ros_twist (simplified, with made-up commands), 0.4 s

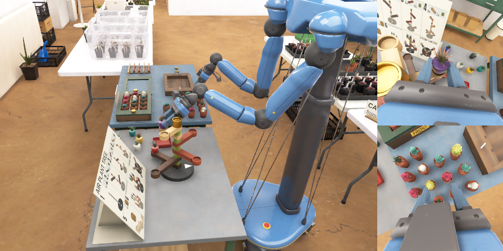R 439 -423 194, 47 -17 -87, -34 -94 0, 56. L 686 56 248, 78 13 -61, 17 -99 0, 38. Base. Camera 790 1257 989, -15 -83 -53, -99 17 2

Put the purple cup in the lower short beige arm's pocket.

right_twist: {linear: {x: 0.000, y: 0.000, z: 0.000}, angular: {x: 0.00, y: 0.00, z: 0.00}}
right_gripper: {position: 0.056}
left_twist: {linear: {x: -0.008, y: -0.001, z: -0.014}, angular: {x: 0.03, y: -0.24, z: 0.00}}
left_gripper: {position: 0.030}
cmd_vel: {linear: {x: 0.000, y: 0.000}, angular: {z: 0.000}}
